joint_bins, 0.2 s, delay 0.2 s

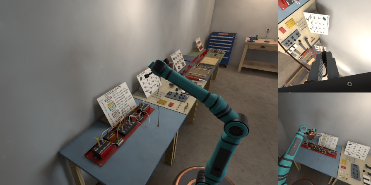R joints 29 -10 75 -54 77 100, 432 -408 1404, 0 -90 -43, 71 -30 64, 10. Base. Camera 584 721 1859, -2 -87 -49, -100 4 -1

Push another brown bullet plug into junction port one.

128 128 128 128 128 128 0 128 128 128
